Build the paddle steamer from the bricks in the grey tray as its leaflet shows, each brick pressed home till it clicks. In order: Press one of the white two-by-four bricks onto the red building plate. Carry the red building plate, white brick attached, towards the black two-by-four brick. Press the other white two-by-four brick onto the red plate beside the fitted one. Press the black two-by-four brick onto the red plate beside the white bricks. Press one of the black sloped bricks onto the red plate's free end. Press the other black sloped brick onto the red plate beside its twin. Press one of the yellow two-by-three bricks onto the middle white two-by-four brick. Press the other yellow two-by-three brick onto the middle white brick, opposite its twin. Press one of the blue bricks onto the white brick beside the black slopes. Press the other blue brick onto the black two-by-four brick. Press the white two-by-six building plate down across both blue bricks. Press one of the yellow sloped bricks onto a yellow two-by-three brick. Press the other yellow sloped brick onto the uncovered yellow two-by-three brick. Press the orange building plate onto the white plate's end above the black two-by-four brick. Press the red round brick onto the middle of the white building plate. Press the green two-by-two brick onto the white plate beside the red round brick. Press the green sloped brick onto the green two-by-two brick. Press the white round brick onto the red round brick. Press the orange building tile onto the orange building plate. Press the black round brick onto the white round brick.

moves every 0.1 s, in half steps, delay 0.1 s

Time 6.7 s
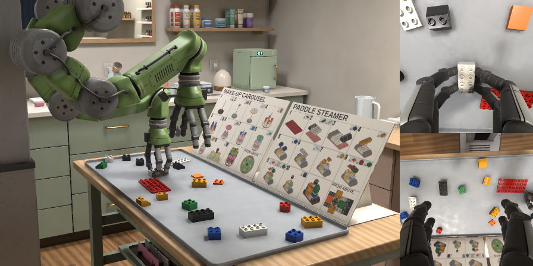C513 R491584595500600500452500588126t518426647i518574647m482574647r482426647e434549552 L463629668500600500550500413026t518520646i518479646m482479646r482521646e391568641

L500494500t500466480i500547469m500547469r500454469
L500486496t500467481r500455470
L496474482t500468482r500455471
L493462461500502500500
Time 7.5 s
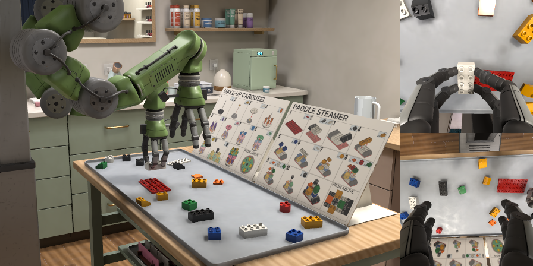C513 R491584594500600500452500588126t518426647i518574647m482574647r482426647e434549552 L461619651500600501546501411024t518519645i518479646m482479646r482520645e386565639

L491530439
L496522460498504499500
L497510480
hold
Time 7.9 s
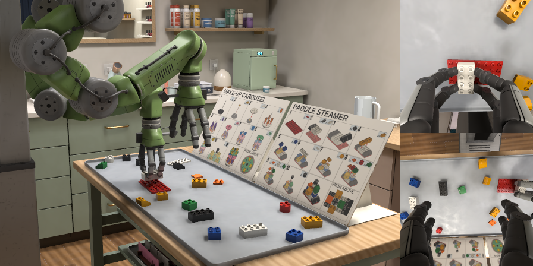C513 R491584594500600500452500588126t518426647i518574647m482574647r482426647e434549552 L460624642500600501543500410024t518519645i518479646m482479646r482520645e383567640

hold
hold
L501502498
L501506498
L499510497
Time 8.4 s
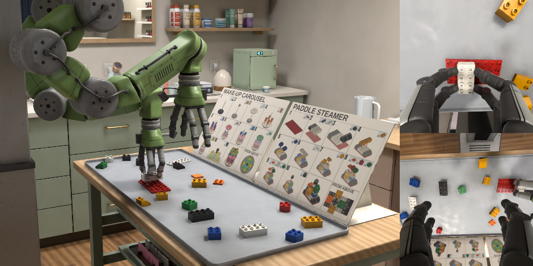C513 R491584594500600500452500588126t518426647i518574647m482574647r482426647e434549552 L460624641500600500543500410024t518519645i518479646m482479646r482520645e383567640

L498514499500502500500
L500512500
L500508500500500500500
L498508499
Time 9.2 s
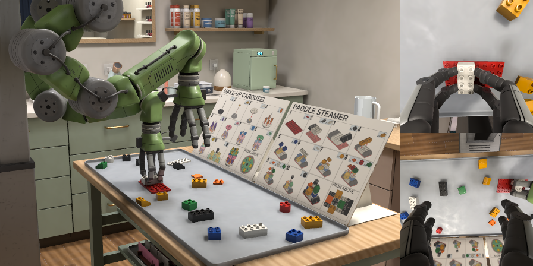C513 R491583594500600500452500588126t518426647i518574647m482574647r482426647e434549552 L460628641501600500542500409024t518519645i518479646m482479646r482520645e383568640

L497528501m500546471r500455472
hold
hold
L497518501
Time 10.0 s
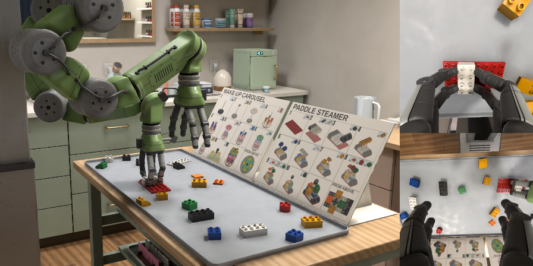C513 R491584594500600500452500588126t518426647i518574647m482574647r482426647e434549552 L460628641500600500542500409024t518519645i518479645m482479645r482520645e383568640

hold
R516506504500504500500 L498502499
R534514506500510500500 L498498499
R559520502500518500500 L500492500
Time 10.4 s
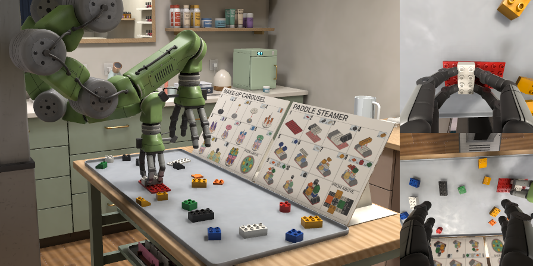C513 R493584595500600500454500589126t518426647i518574647m482574647r482426647e436550553 L460628641500600500542500409024t518520645i518479645m482480645r482520645e383568640

R576524496500524500500e547510528 L500484500
R586530474501528498500e547504522 L500482500e502498501
R585536448501532498500e541504511 L501480498e504500500
R571542422501534498500 L512472490e519498501
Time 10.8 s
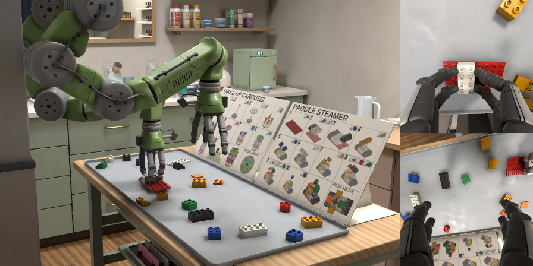C513 R510591592499600500471500596126t518426647i518574647m482574647r482426647e446551558 L460625641500600500542500409024t518519645i518479645m482480645r482520645e383568640

R551542404501534498500 L530462477500498500500
R531548392499534497500 L555460461
R518552387499534497500 L577462447500498500500
R508556386499534497500 L594476437500496500500
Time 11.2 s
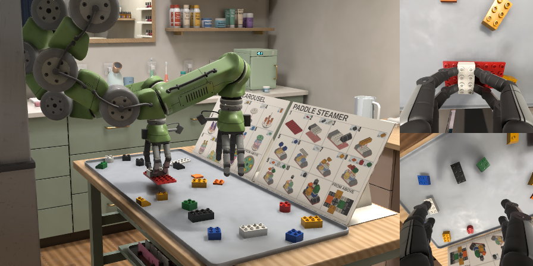C513 R520600572499600500495500600126t518426647i518574647m482574647r482426647e447557555 L469618635500600500543500410024t518519645i518479645m482480645r482520645e396566639

R500558389499534497500 L602492431500496500500
R493552404498530499500 L607502429498496499500
R490542422498524499500 L605508430498496499500
R493530444498516499500e491506495 L591526438499496497500e560488482
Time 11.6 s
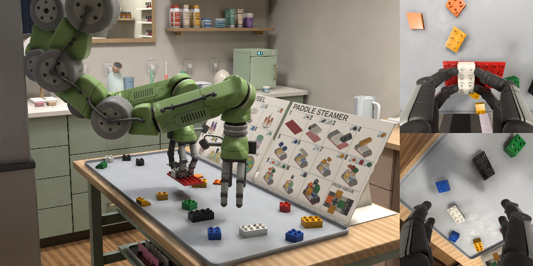C513 R521612550499600501518499598126t518426647i518574647m482574647r482426647e444563552 L491616621499600500546501411024t518519645i518479645m482480645r482520645e420563634

R494520466498510499500 L574542449499496497500
R493508485 L551540466
R495500496 L533526480499498497500
L514520492
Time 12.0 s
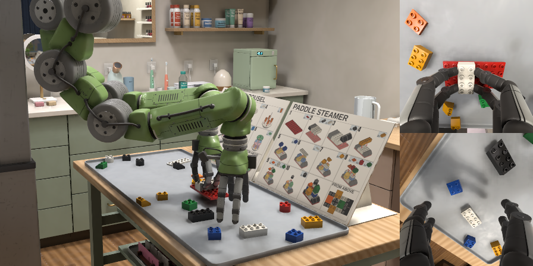C513 R520616543500600500524500597126t518426647i518574647m482574647r482426647e444563552 L506623611499600501548501412024t518519645i518479645m482480645r482520645e432560629

L503514499
L497512501
L496512500
L497510501
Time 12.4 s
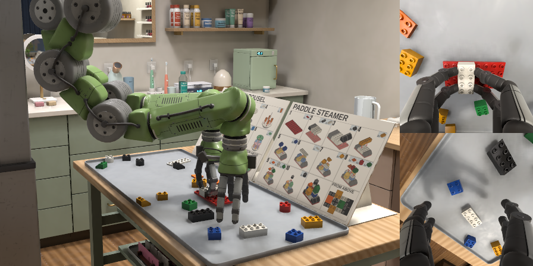C513 R520615543500600500524500597126t518426647i518574647m482574647r482426647e444563552 L507627610500600500548500412024t518519645i518479645m482480645r482520645e432560629

L497506501
L497502501
hold
hold
hold
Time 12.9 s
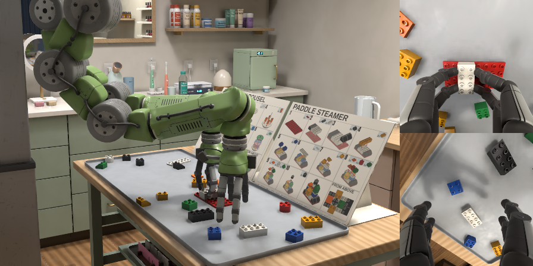C513 R520615543500600500524500597126t518426647i518574647m482574647r482426647e444563552 L507628610500600500548500412024t518519645i518479645m482480645r482520645e432561629

hold
R497498501
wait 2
R503498499500512500500t500505500i500495500m500495500r500505500 L497500501t500482493i500526489m500526489r500474489
R510500497500528500500t500511500i500489500m500489500r500511500 Lt500499500i500501500m500501500r500499500
R521504495500546500500t500511500i500489500m500489500r500511500 L497498501t500501500i500499500m500499500r500501500
R530508494500560500500t500509499i500489499m500489499r500511499 Lt500501500i500499500m500499500r500501500
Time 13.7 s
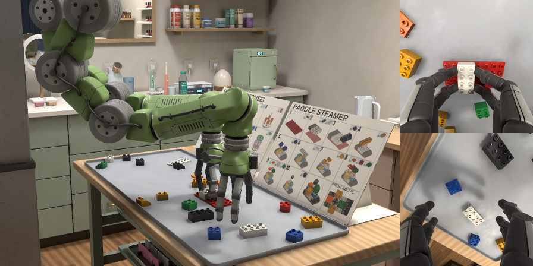C513 R522616543499600500542500591111t518436647i518564647m482564647r482436647e447564552 L507628610500600500548500412028t518522646i518477646m482478646r482522646e433560629

R536510490500574500500t500507500i500489500m500489500r500511500 L497494501t500501500i500499500m500499500r500501500
R538510489501580498500t500505500i500489500m500489500r500511500 L497486501t500502500i500499500m500499500r500501500
R536510490499574497500t500506500i500489500m500489500r500511500 L497476501t500507500i500494500m500494500r500506500
R528510493498562499500t500507500i500496500m500496500r500504500 L497470503t500507500m500494500r500507500
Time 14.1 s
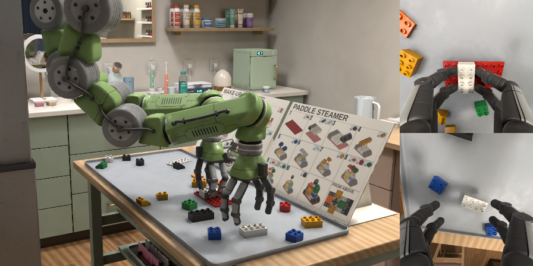C513 R531619540500600500583500555090t518444647i518551647m482551647r482450647e455566550 L507625610500600500548500412034t518525646i518475646m482475646r482524646e432560629

R518508496500544500500t500508500i500496500m500496500r500504500 L494470517500496500500
R510504497501528498500t500501500i500495500m500495500r500505500 L491472535500492500500
R503500499501514498500t500511500i500475497m500475497r500525497 L488472562500486500500t500500501
Rt500501500i500499500m500499500r500501500 L484472584500480500500
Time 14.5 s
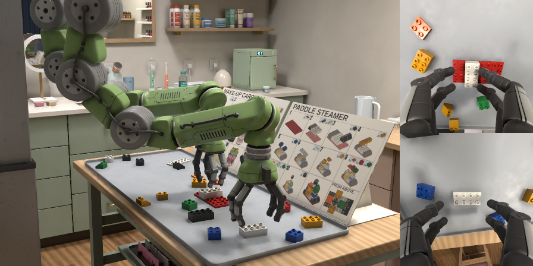C513 R534620539500600500594500534073t518452647i518541646m482541646r482459646e458567550 L506619617500600500553500415043t518530646i518470646m482471646r482530646e430560632

Rt500502500i500506500m500506500r500494500 L480476601500474500500
L480482612500472500500r500500501
L479490616501472503500m500500501
L479494614501472503500
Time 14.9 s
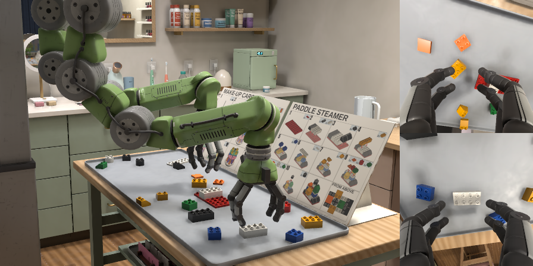C513 R534620540500600500594500534076t518453647i518546647m482546647r482454647e458567550 L502615640500600499569499428043t518530647i518470646m482470646r482530647e425561640

R500498500 L482498600502476501500
L485500580502480501500
L490500556502486501500
L492500538500492500500
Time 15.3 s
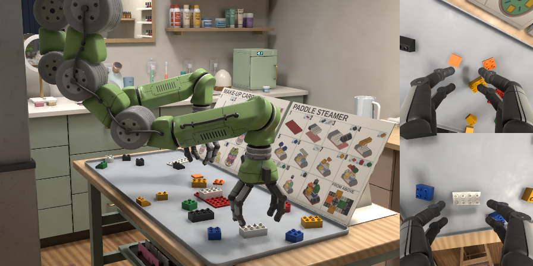C513 R534620540500600500594500534077t518453647i518546646m482546646r482454646e458567550 L500615658500600500579500439043t518529647i518470646m482470647r482530647e424561646

L495500519
hold
hold
hold
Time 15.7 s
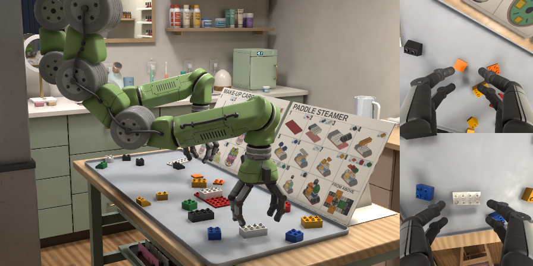C513 R534620540500600500594500534077t518453647i518546646m482546646r482454646e458567550 L499615660500600500580500440043t518529647i518470646m482470647r482530647e424561646

R497506501
R499512502
R499522502
R497528501
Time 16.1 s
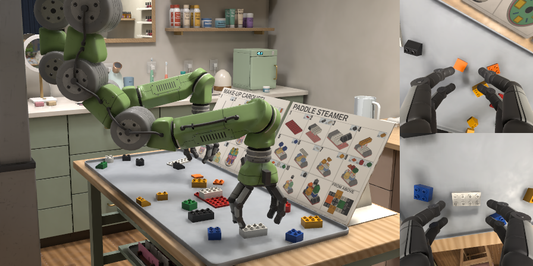C513 R534623540500600500594500534077t518453647i518546646m482546646r482454646e458568550 L499615660500600500580500440043t518529647i518470646m482470647r482530647e424561646

R497526501
R497520501
R498514499
R498508499
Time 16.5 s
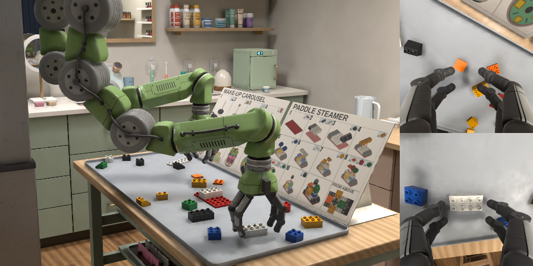C513 R534628540499600500594500534077t518453647i518546646m482546646r482454646e458569550 L499615660500600500580500440043t518529647i518470646m482470647r482530647e424561646

hold
R496500500
hold
hold
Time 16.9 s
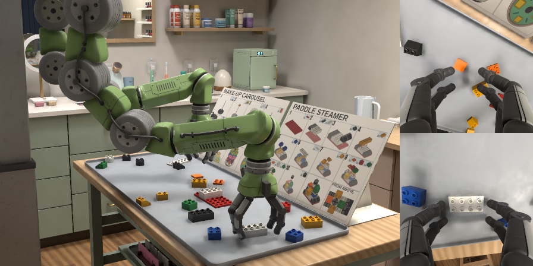C513 R534629540500600500594500534077t518453647i518546646m482546646r482454646e458569550 L499615660500600500580500440043t518529647i518470646m482470647r482530647e424561646

R497500501t500503500i500497500m500497500r500503500
Rt500508500i500491500m500491500r500509500
Rt500512500i500488500m500488500r500512500
Rt500512500i500488500m500488500r500512500
Ri500488500m500488500r500512500
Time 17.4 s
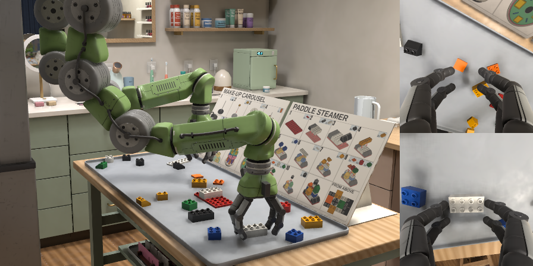C513 R534629540500600500594500534061t518462647i518539647m482537646r482463647e458569550 L499615660500600500580500440043t518529647i518470646m482470647r482530647e424561646

Rt500498499i500501500m500488500r500512500
Rt500498499i500501500m500488500r500512500
Rt500509498i500489498m500492498r500508498
Rt500525494i500467491m500476490r500524490
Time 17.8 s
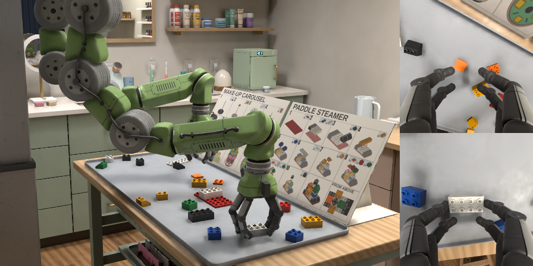C513 R534629540500600500594500534062t518461646i518539647m482524647r482477647e458569550 L499615660500600500580500440043t518529647i518470646m482470647r482530647e424561646

Rt500537487i500450479m500462478r500538478
Rt500539485i500446474m500464477r500536477
Rt500541484i500443472m500475485r500525485
Rm500476486r500524486
